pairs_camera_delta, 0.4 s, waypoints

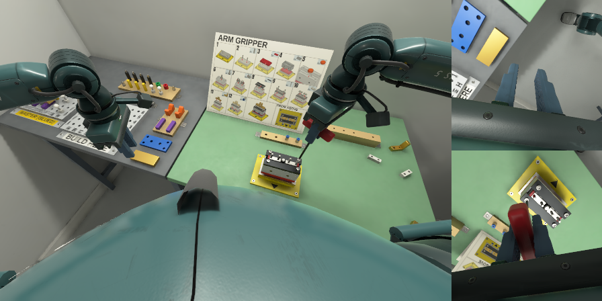R 224 -37 453, 0 58 81, -80 49 -35, 17. L -249 -6 466, 0 57 82, 11 81 -57, 24. Base. Head -6 55. Camera 559, 0 -57 -82

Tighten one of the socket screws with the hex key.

R: position x=+0 y=+8 z=+10 rotation rx=+0.1 ry=+7.0 rz=+9.8 grip=-17 | L: position x=+0 y=+0 z=+0 | base forward=+0 left=+0 turn_left=+0.0 | head pan=+0.0 tilt=-0.1
